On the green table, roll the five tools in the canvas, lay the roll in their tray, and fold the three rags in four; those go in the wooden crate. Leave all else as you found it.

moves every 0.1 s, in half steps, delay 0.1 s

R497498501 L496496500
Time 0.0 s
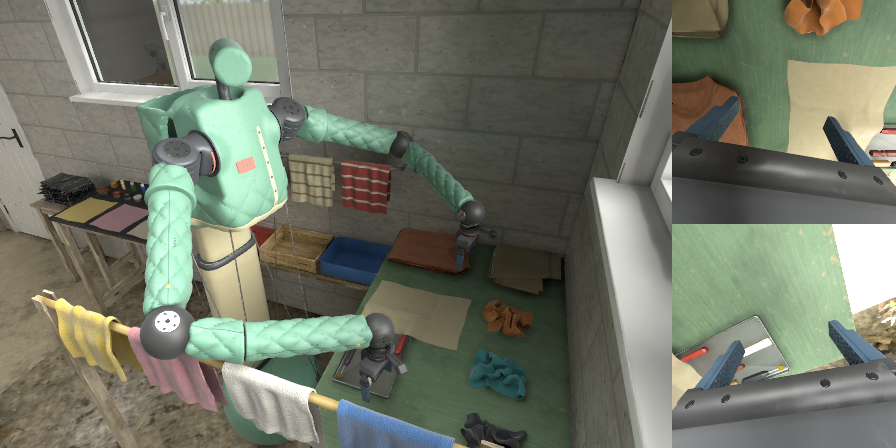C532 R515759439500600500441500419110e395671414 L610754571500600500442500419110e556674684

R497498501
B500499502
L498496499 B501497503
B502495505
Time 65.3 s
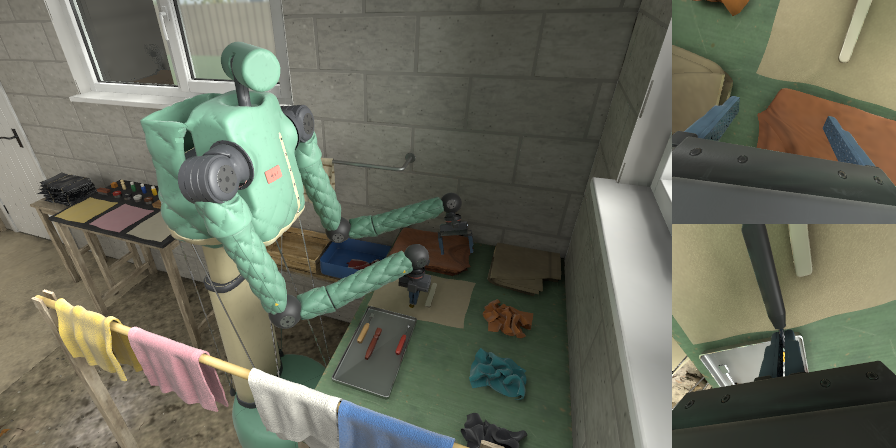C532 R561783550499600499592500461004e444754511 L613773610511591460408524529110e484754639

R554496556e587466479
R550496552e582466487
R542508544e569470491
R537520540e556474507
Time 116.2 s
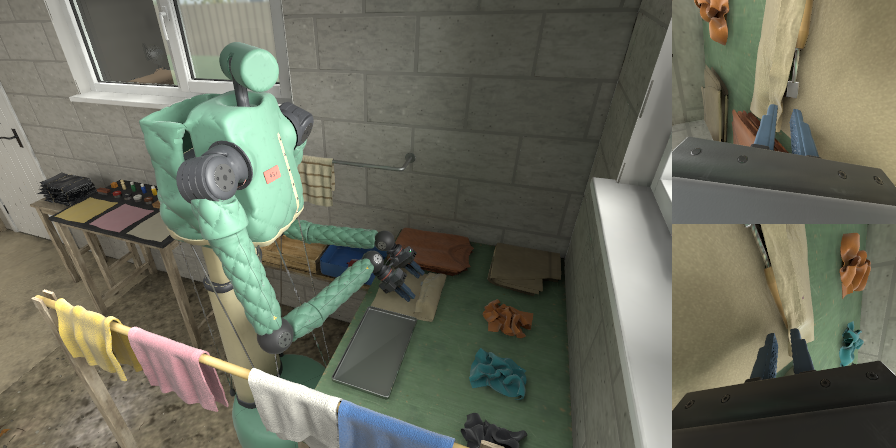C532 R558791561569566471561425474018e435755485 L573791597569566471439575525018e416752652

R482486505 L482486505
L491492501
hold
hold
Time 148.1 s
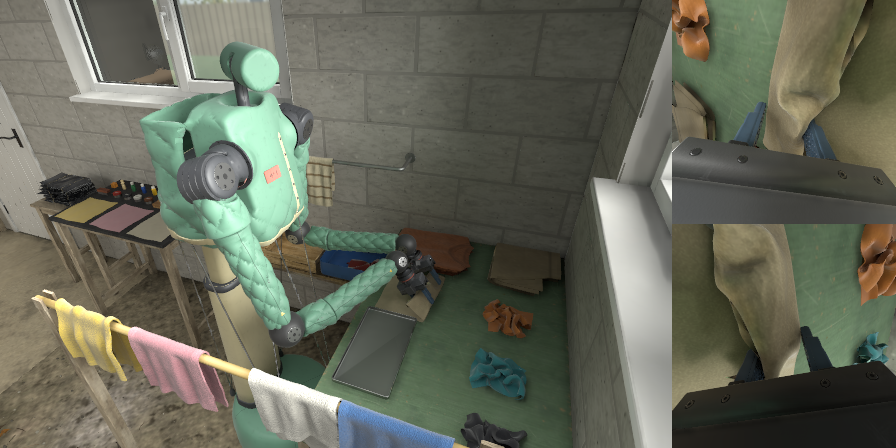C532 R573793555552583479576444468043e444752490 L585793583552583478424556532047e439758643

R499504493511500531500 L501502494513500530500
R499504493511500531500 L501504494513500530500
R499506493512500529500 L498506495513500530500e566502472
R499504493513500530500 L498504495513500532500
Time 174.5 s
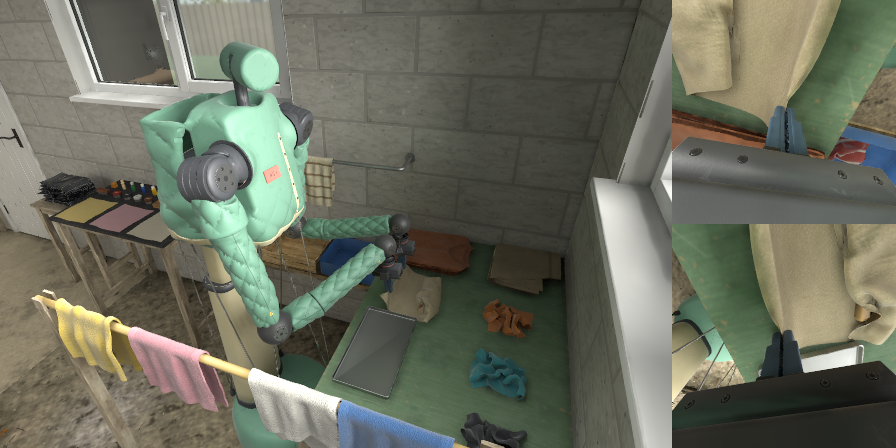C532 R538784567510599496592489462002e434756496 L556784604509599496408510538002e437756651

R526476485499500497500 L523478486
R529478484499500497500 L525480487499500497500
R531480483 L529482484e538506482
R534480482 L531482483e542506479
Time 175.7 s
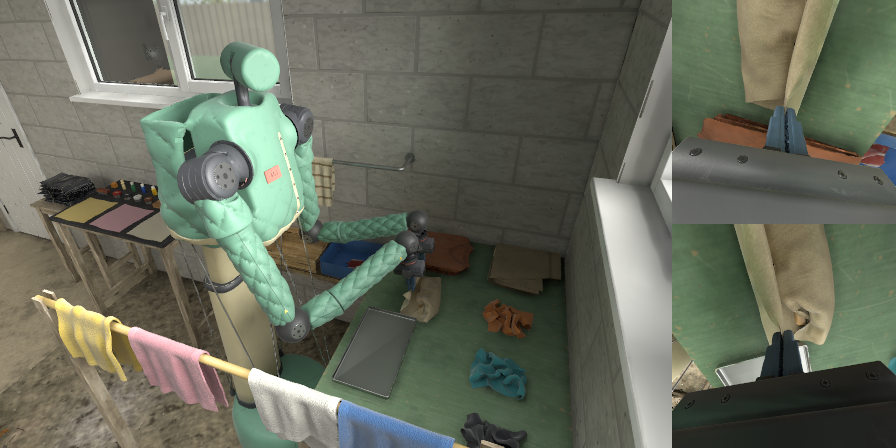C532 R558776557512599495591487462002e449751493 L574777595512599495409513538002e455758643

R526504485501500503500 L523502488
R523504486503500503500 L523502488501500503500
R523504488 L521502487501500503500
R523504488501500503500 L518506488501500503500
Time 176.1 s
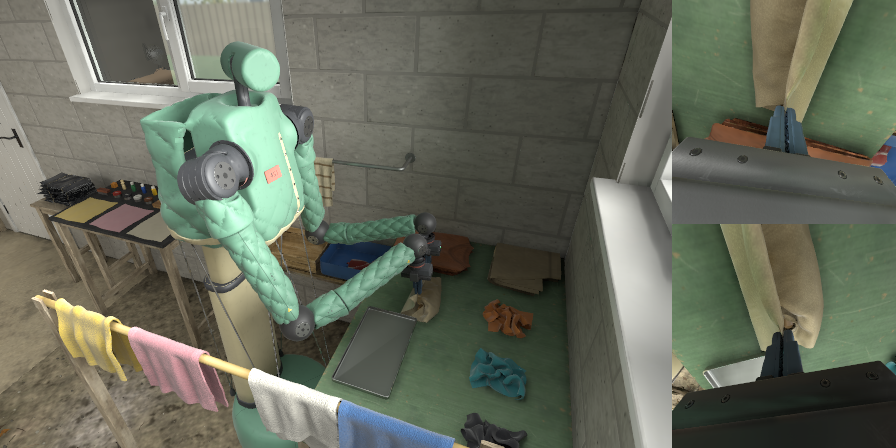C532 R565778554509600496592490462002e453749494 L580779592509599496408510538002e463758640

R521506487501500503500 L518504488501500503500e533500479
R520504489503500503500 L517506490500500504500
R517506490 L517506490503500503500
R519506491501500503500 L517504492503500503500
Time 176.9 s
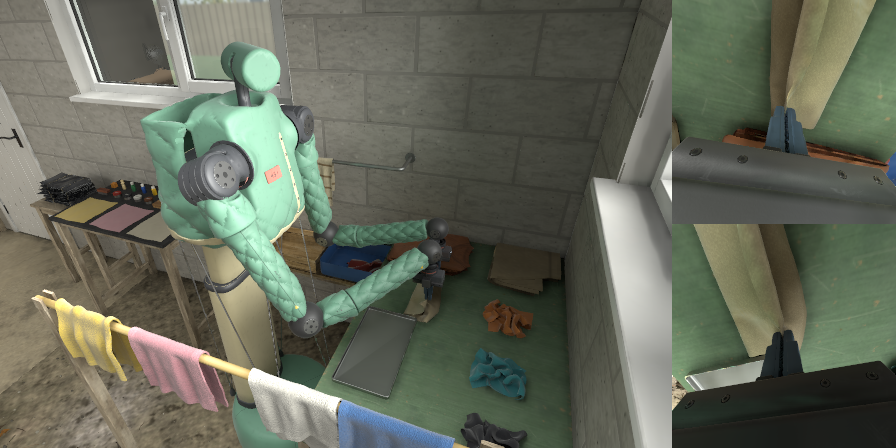C532 R573782550504600498592495461002e459747494 L588782589505600498408505539002e471757636

R514510493503500503500 L511510494503500503500
R511512494501500503500 L511510494501500503500
R511512494501500503500 L509510495501500503500
R509512495501500503500 L507512494501500503500
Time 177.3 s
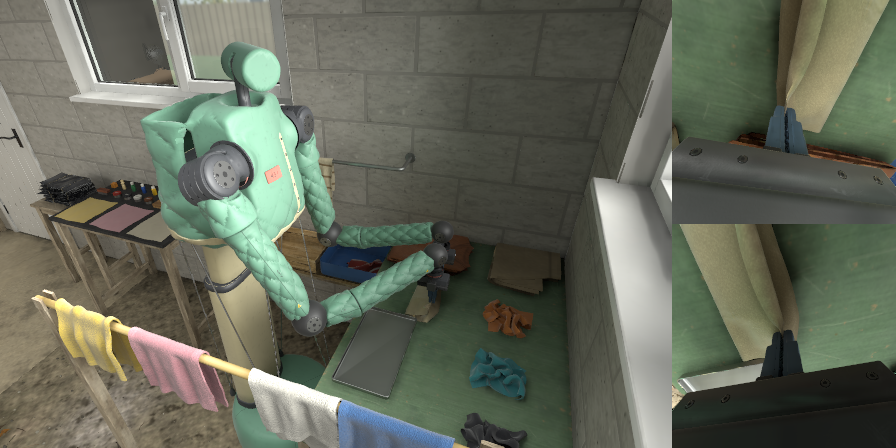C532 R577785549501600499592499461002e463745495 L591785587502600499408502539002e476757635

R506506496 L503506497501500503500
hold
hold
hold
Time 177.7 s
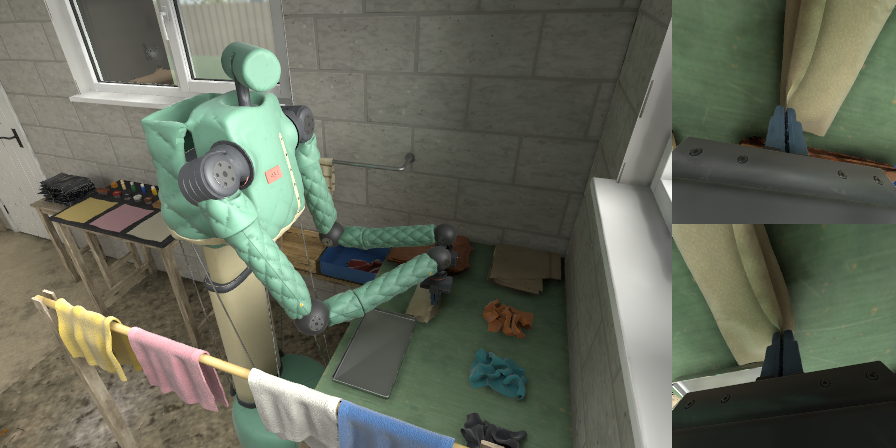C532 R578787548500600500592500461002e464745495 L592787587500600500408500539002e477756634

hold
hold
L501498498
hold
hold
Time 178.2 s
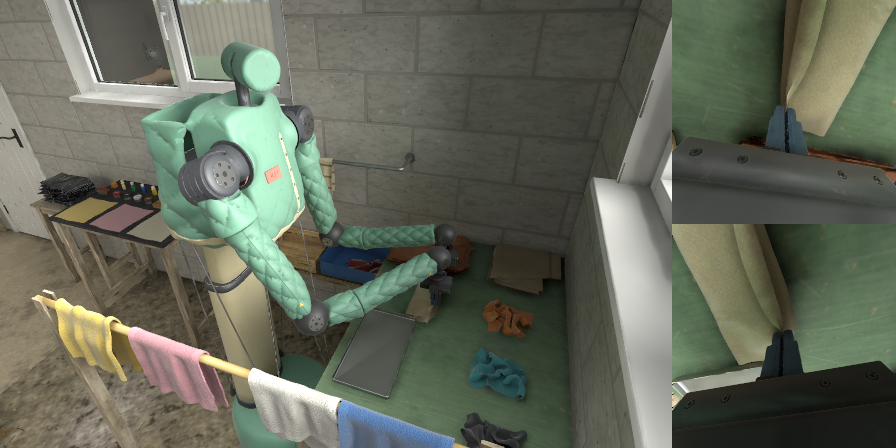C532 R578787548500600500592500461002e464745495 L592787587500600500408500539002e477756634

hold
R503498497 L503498497
R509500493 L509500495
R513502490 L514500493e522496483
R513502490 L514502493
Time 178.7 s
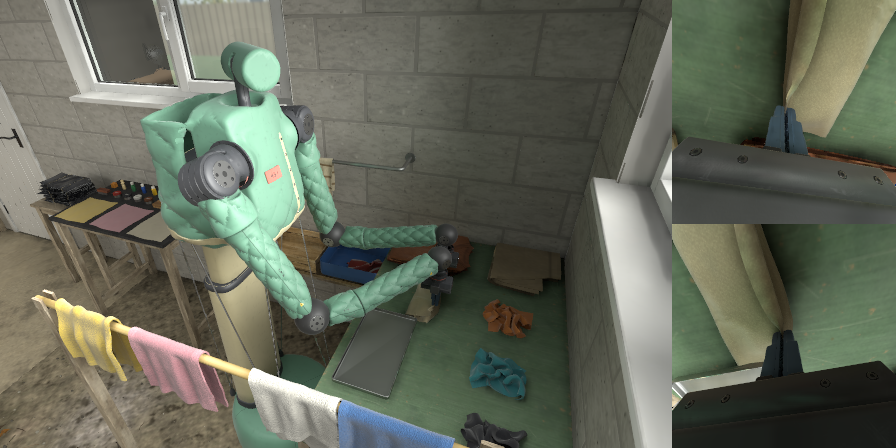C532 R580787548500600500592500461002e465744495 L594787586500600500408500539002e479756633

R514502493 L514502493
R514504493 L511502494
R512506492 L511504494
R512504492 L513506495
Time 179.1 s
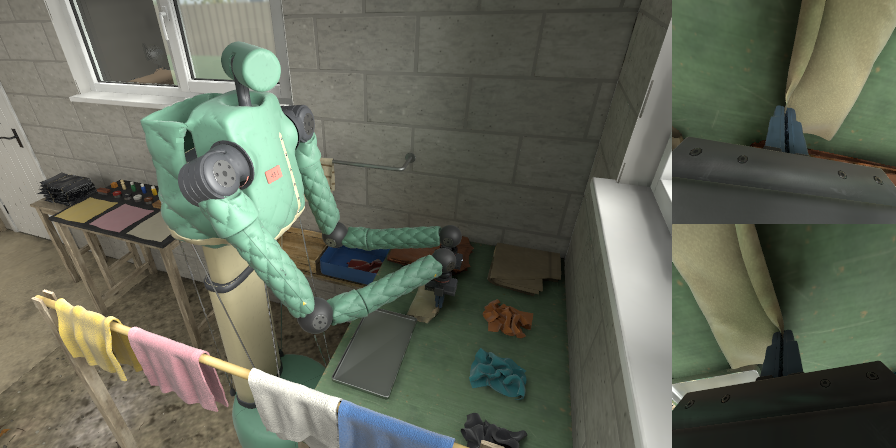C532 R583789546500600500592500461002e467743495 L597789585500600500408500539002e482756631

R514504493 L513504495
R515506491 L514504493
R513508490 L511508494
R512510492 L511510494
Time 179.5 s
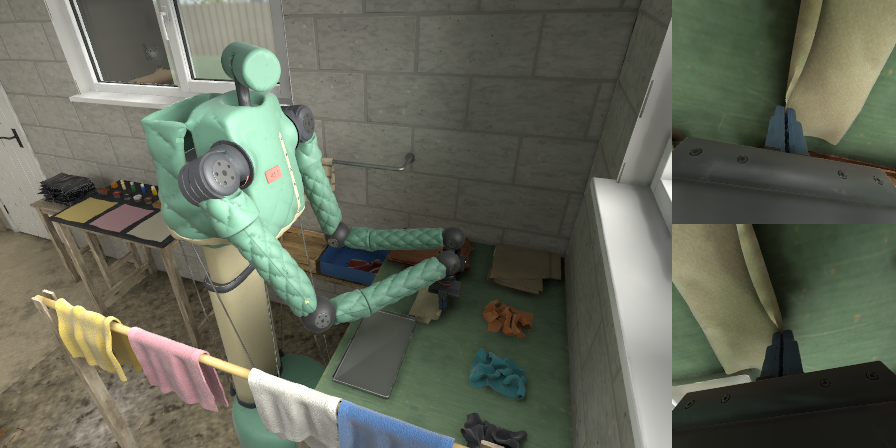C532 R586790545500600500592500461002e469742495 L600790584500600500408500539002e484755631

R512512492 L513510495
R514512493 L513510495
R515514491 L513510495
R512512492 L511512494
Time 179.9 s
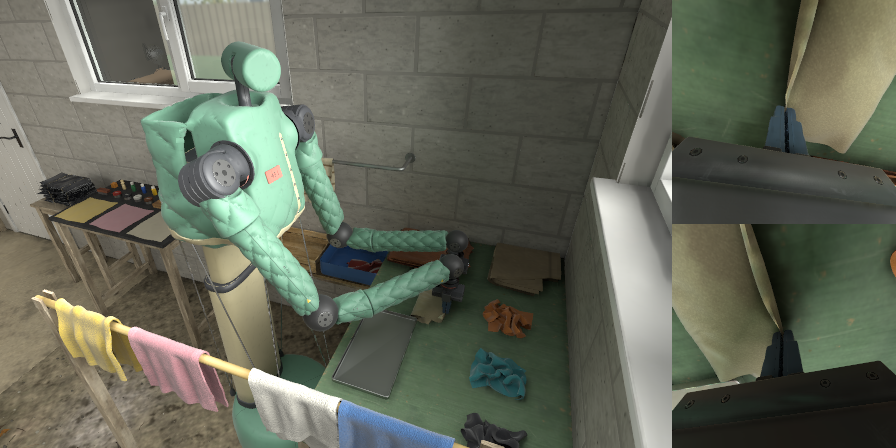C532 R589794543500600500592500461002e472740496 L604794583500600500408500539002e487754629

R505508493 L506508496
L501500498
hold
hold
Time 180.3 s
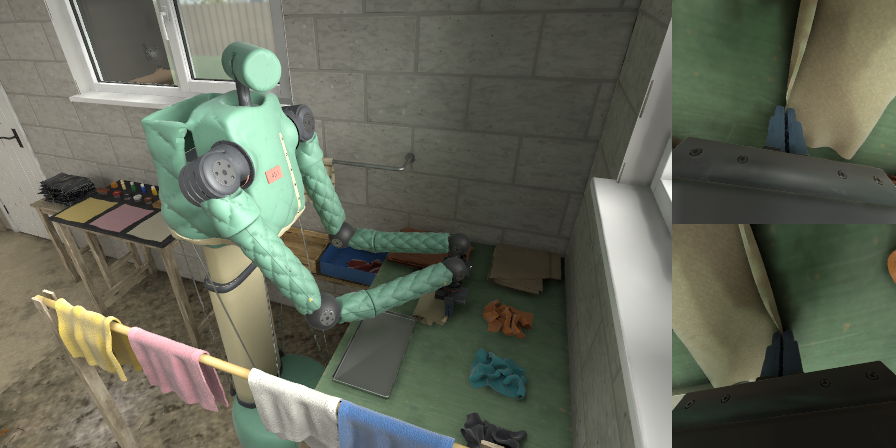C532 R591795542500600500592500461002e473740496 L605795582500600500408500539002e488754629

hold
hold
R504500495 L503500497
R509504493 L509504495
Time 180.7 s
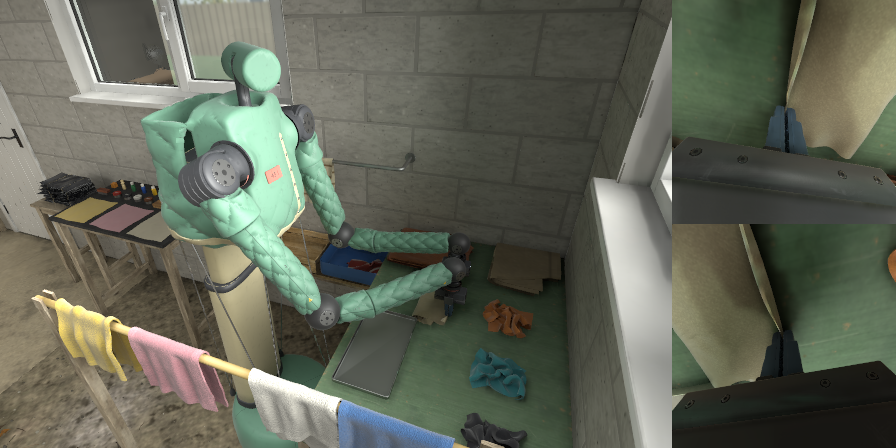C532 R591795542500600500592500461002e473740496 L605795582500600500408500539002e488754629

R511506494 L511506494
R509504493 L511504494e521496483
R504500495 L506500496
hold
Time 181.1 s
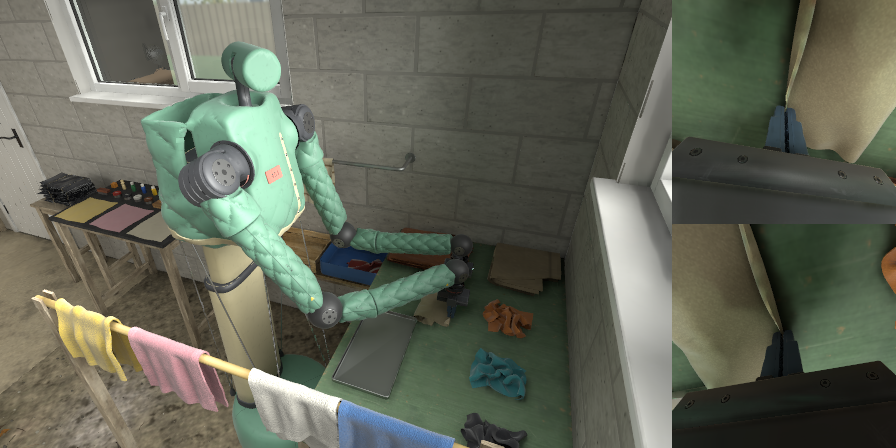C532 R594797541500600500592500461002e475739496 L608797581500600500408500539002e490754627

hold
hold
R498498499
R498498499500500500512 L500496500500500500512
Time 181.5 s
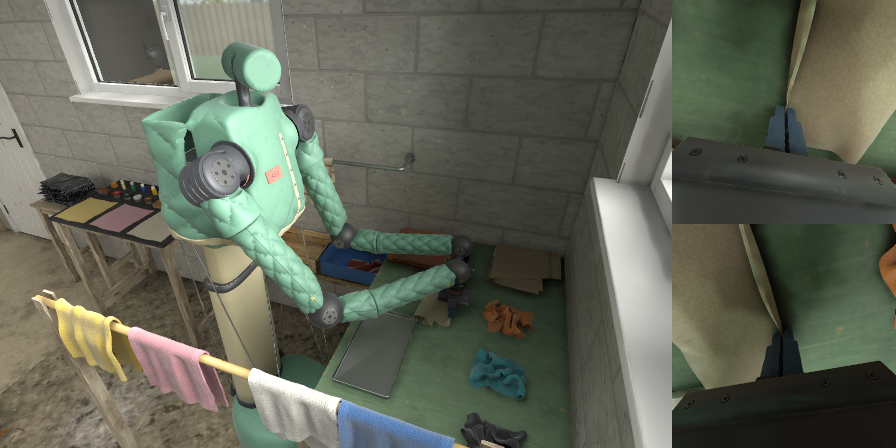C532 R594797541500600500592500461002e475739496 L608797581500600500408500539002e490754627

hold
L498496499
hold
hold
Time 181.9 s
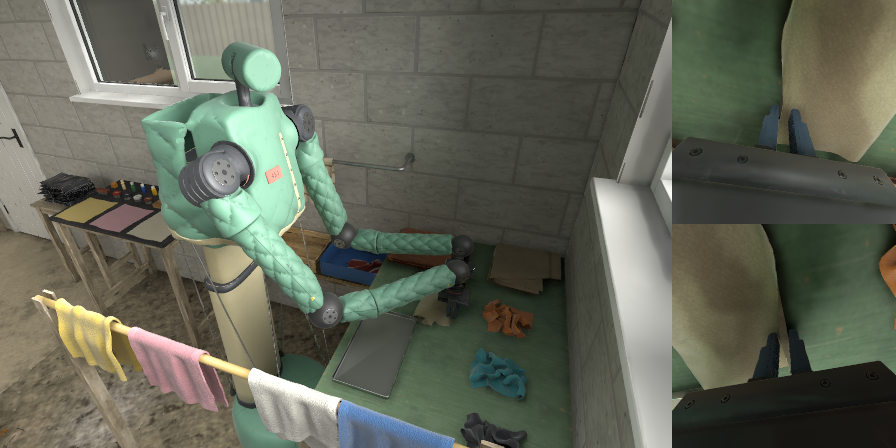C532 R594797541500600500592500461014e475739496 L608797581500600500408500539014e490754627

hold
hold
R514496493 L512498492
R528496486 L527498488
R533496484 L532496486
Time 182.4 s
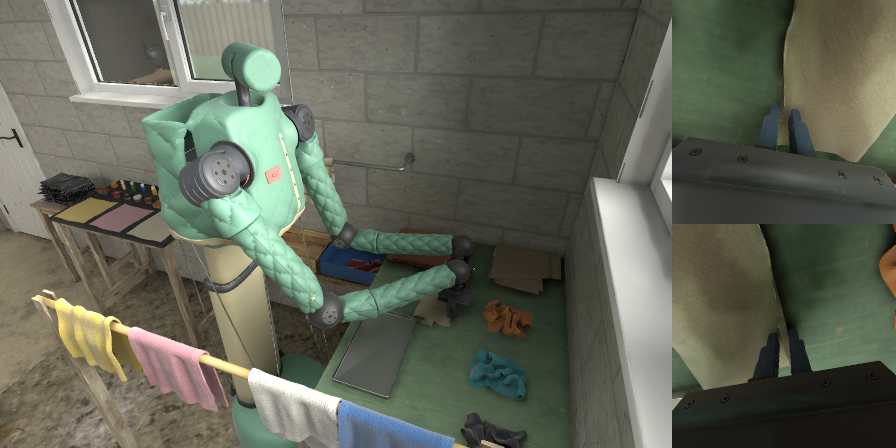C532 R596797540500600500592500461014e477737496 L610797580500600500408500539014e493753625

R530498487 L530496487
R522496490 L523494488
R517494492 L517494492
R509494493 L509494493
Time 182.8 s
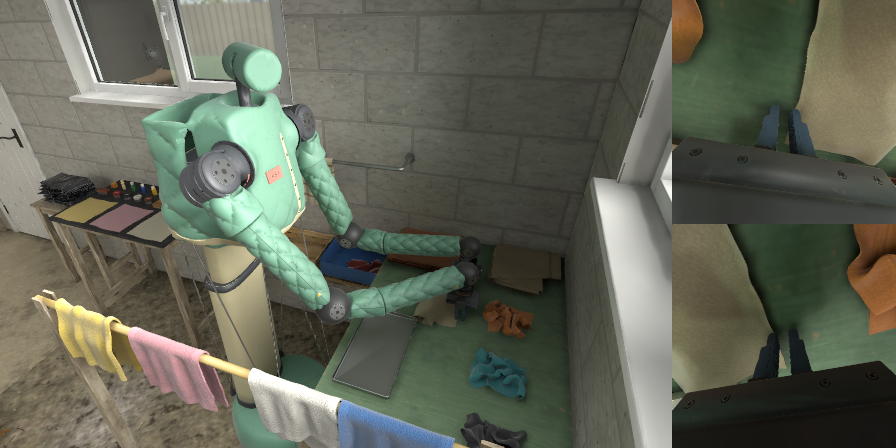C532 R602797538500600500592500461014e481734497 L615797578500600500408500539014e497752624

R504494495 L504494495
R500484496 L501484498
R495470496 L500470504
R491452496 L497454507
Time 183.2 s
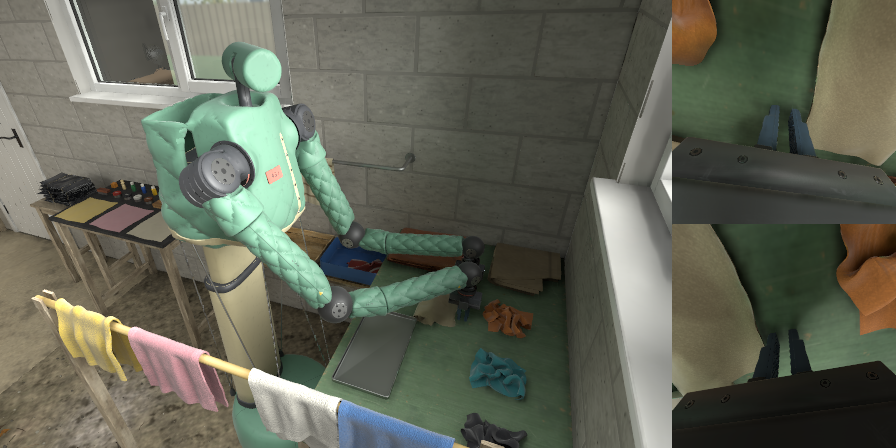C532 R603796537500600500592500461014e483733497 L617796577500600500408500539014e499751623

R487446494 L493446510e512494497
R490460498 L493460506
L495482502
hold
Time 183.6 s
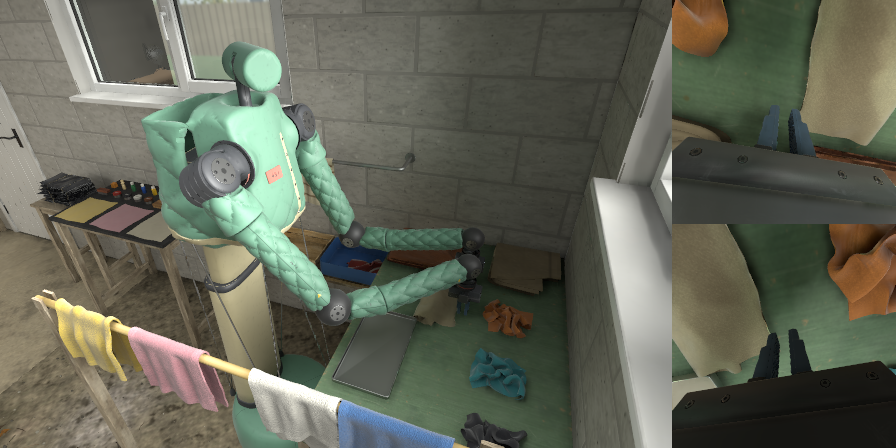C532 R602787536500600500592499461014e481734494 L617787579500600500408500539014e499751624

hold
R473484508500500500540 L478484510501500498540
R445470516499500497540 L457470519499500497540
R432466521500500496540 L443464526499500497540
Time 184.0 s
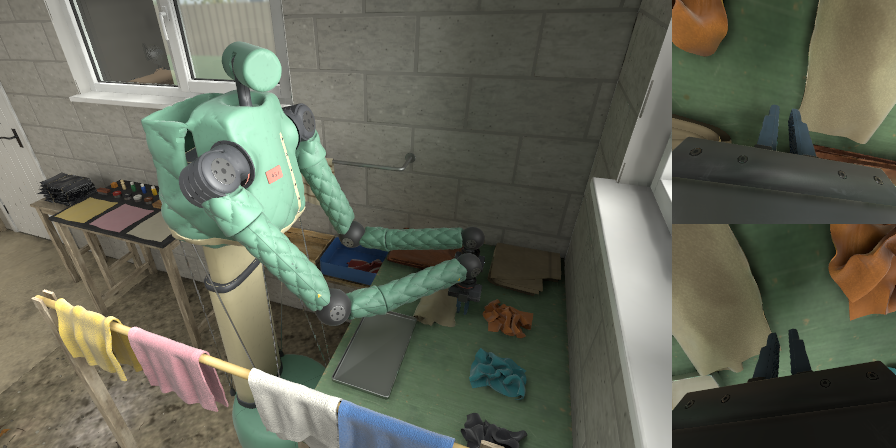C532 R599786538500600500592500461031e477737493 L614786580501600500408501539016e495752626

R435470520499500497540 L446468525499500497540
R439478520499500497540 L448476524499500497540e464510517
R440484518499500497529 L448484524499500497540e461510516
R444488515 L451488523499500497523e462510516
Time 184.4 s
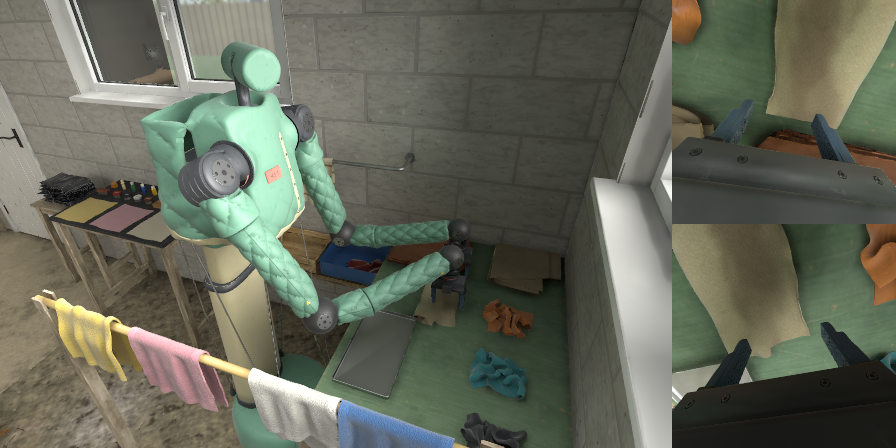C532 R585780542503600499592496461109e467742492 L603780586503600499408503539098e485755632

R445488516 L452490525
R445490516499500497500 L450490526499500497500
R449492513 L453492523
R466496507 L468494513
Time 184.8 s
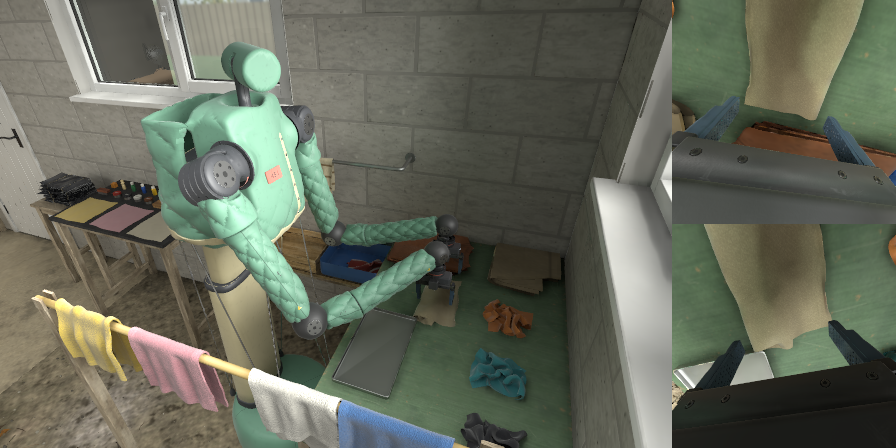C532 R574779545505600498592495461110e459746491 L594779591505600498408505539110e476756637

hold
hold
hold
hold
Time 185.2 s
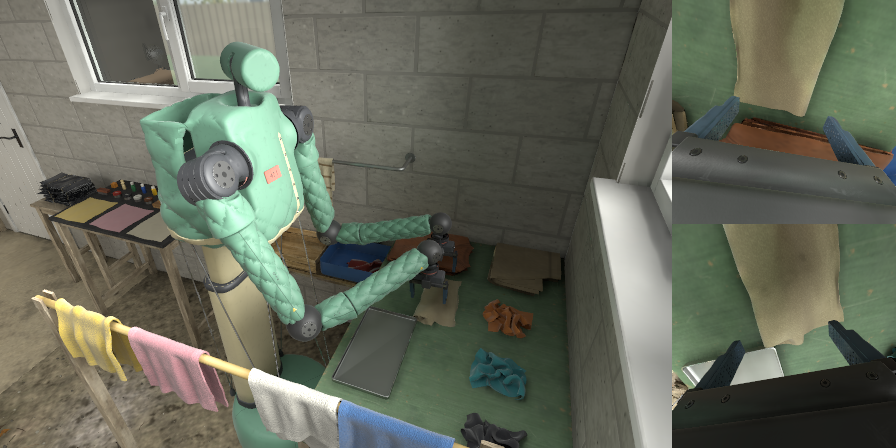C532 R572779546505600498592495461110e458747491 L591778592505600498408505539110e475756638

L497496501
R496494500
R496494500 L495496502
hold
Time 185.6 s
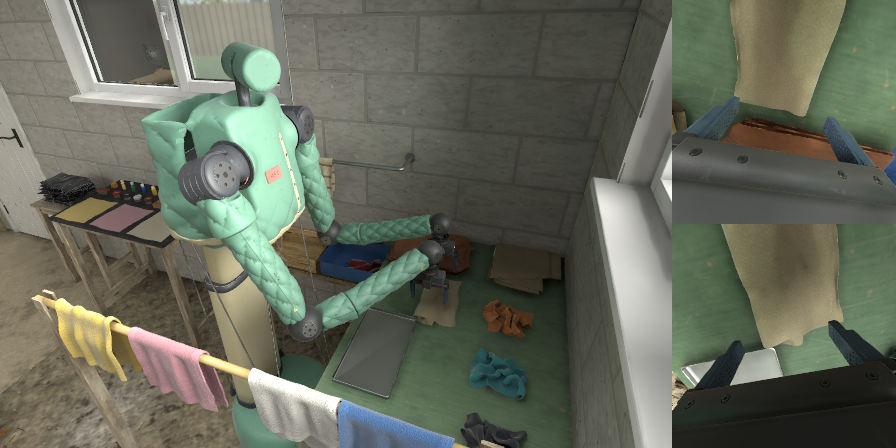C532 R572779546505600498592495461110e458747491 L591779592505600498408505539110e475757638

hold
hold
R491508490 L499508506
R484520482501500503500 L498520514501500503500
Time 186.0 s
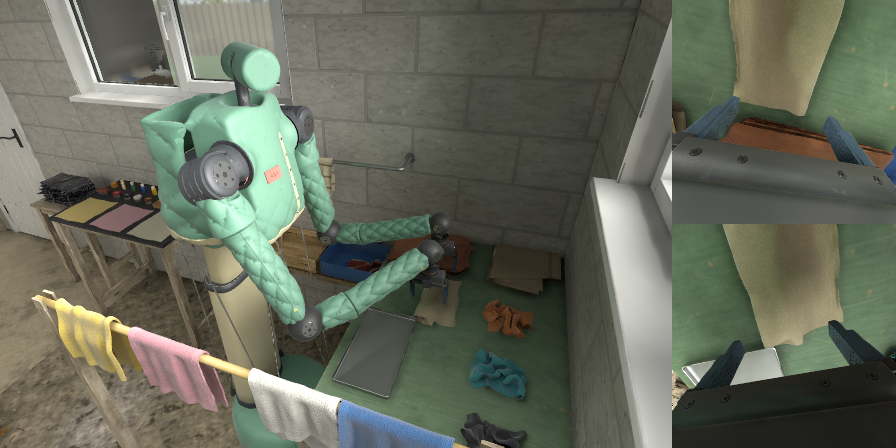C532 R572779546505600498592495461110e458747490 L591779593505600498408505539110e474756638

R481526479502500505500 L497524518502500505500
R484524482502500505500 L496524515502500505500e508498497
R487526486502500505500 L497524512502500505500
R489526491 L498524506
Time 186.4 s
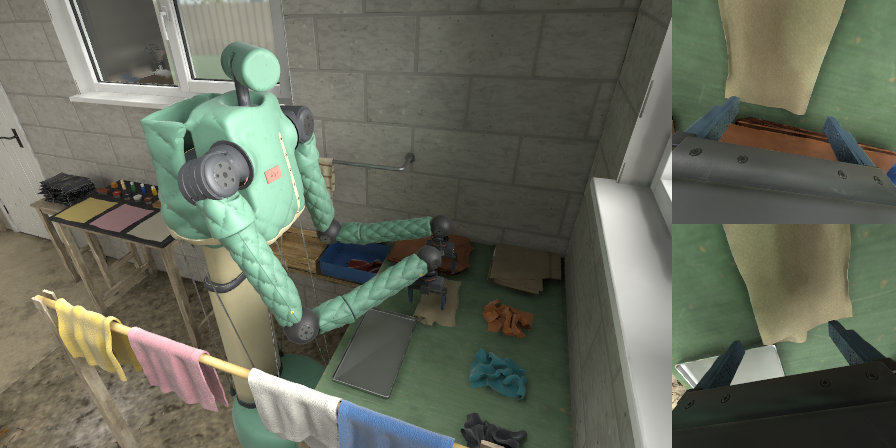C532 R569784542502600499592498461110e455748488 L591784596501600499408502539110e474756639

R493524495501500503500e499502508 L497524503502500501500
R496522498 L496522500
R498522499 L497522501
R498520499 L498522499500500500500
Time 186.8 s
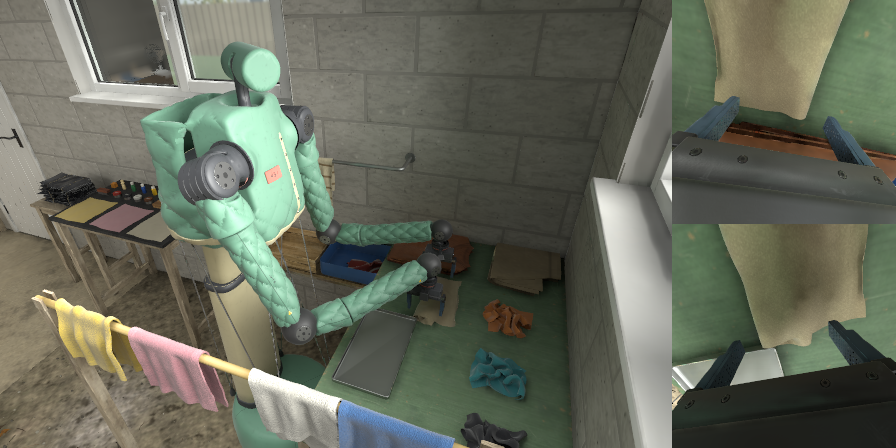C532 R568790542500600500592500461110e454749489 L591790597500600500408500539110e473756640

R496522498 L496522498
R496520498 L496520498
R498520499 L498520499
R498518499 L498516499
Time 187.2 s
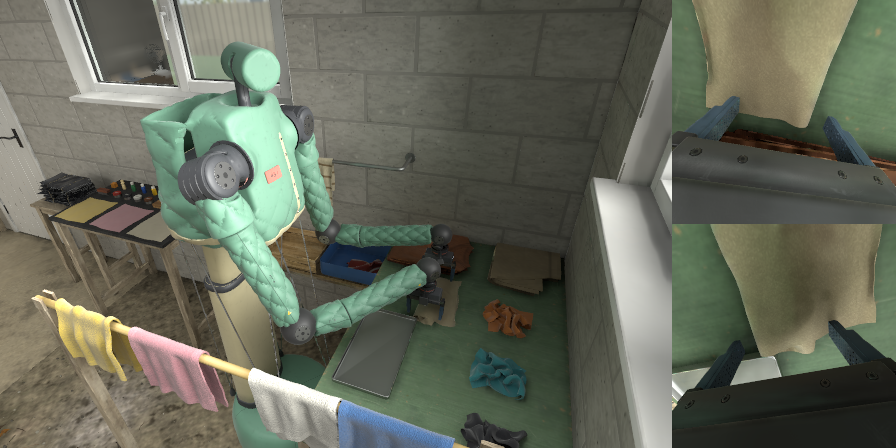C532 R568794542500600500592500461110e453749489 L591795597500600500408500539110e473757640

L498510499
R498502499
hold
hold
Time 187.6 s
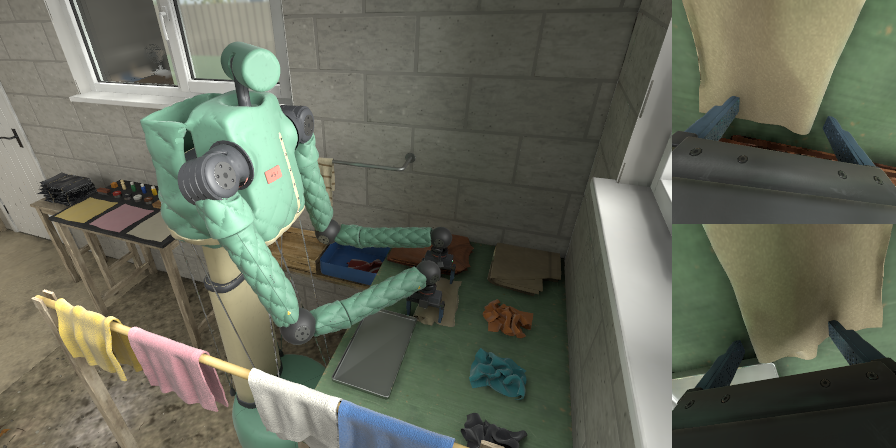C532 R568797542500600500592500461110e453749490 L591797597500600500408500539110e472757640

hold
hold
L499496497
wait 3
R496496498500500500497 L498496499500500500497
hold
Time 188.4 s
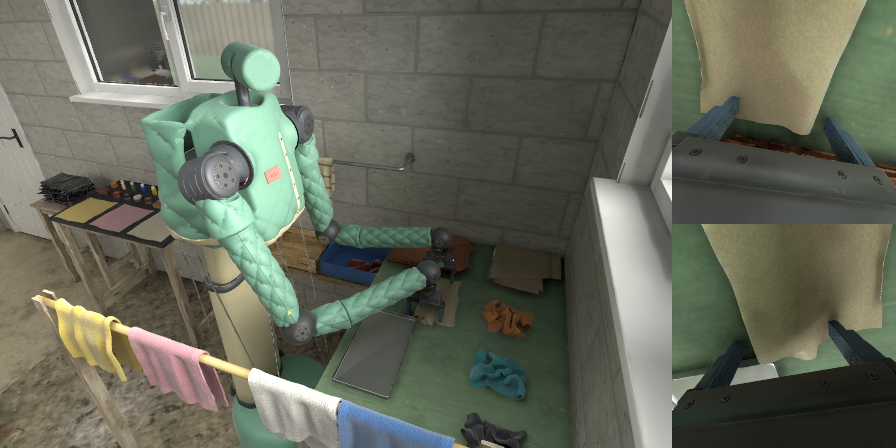C532 R568797542500600500592500461110e453749490 L591797596500600500408500539110e473757640

R498498499501500498497 L498496499500500500497
R498498499501500498497
R498498499500500500500 L496498498500500500497
R498496499500500500497
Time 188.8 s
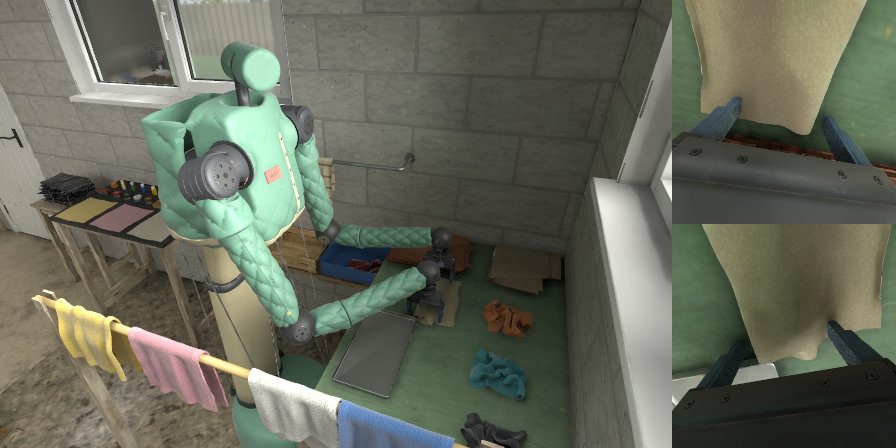C532 R568797542500600500592500461105e453749490 L591797596500600500408500539102e473757640

R498496499500500500497 L498496499500500500497
hold
R498498499500500500497 L498496499501500498497
hold
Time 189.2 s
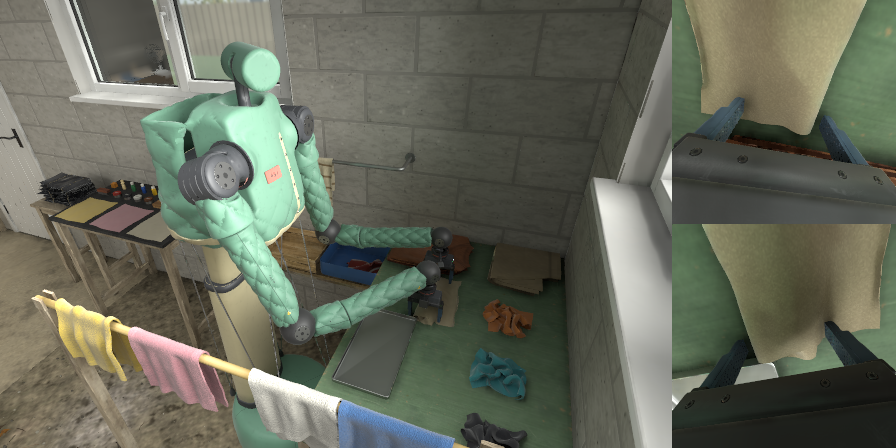C532 R568797541500600500592500461098e453749490 L591797596500600500408500539096e473757640

R498496499500500500497 L496498498500500500497
L498496499
R498496499500500500497 L498496499500500500497
hold
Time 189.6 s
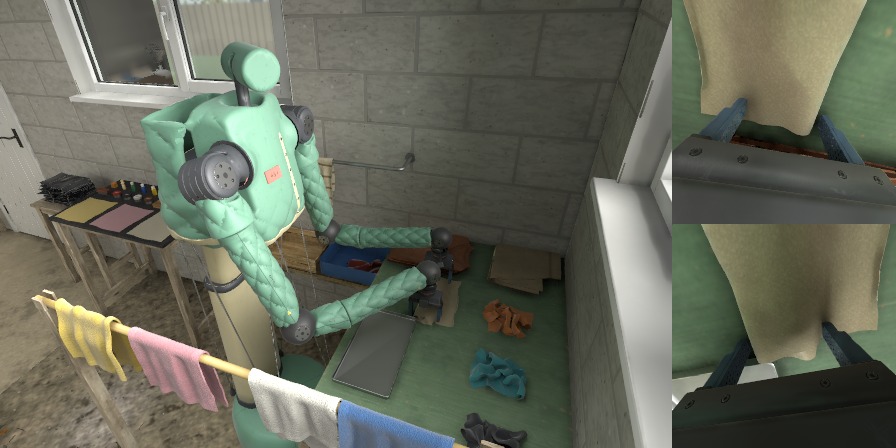C532 R568797542500600500592500461092e453749490 L591797596500600500408500539090e473757640

R496498500500500500497 L498496499500500500497
hold
R496498498501500498497 L498496499500500500497
hold
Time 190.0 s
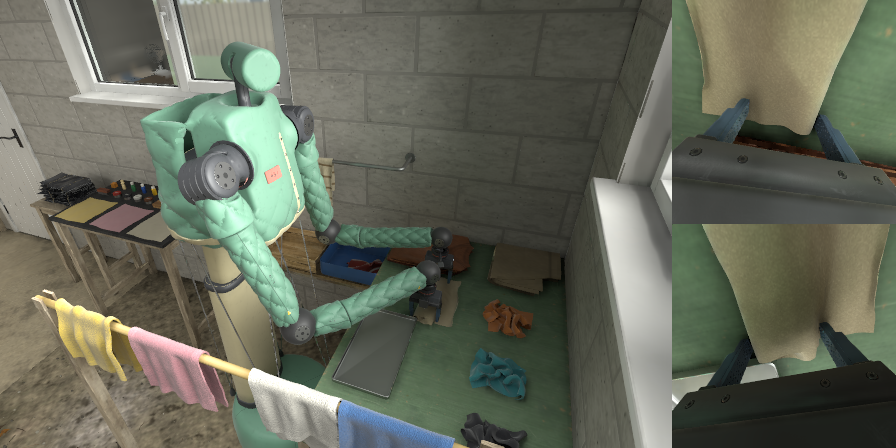C532 R568797542500600500592500461089e453749490 L591797596500600500408500539087e473757640

R498496499500500500497 L496498498500500500497
hold
R498496499500500500497 L498498499500500500497
R498498499 Le507500490
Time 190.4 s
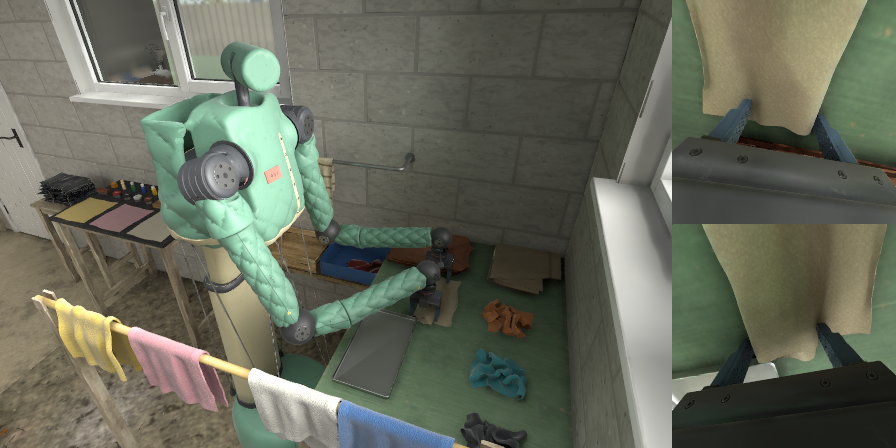C532 R568797542500600500592500461083e453749490 L591797596500600500408500539081e473757640

R498498499500500500497 L498496499501500498497
hold
R496496498500500500497 L497496501500500500497
hold
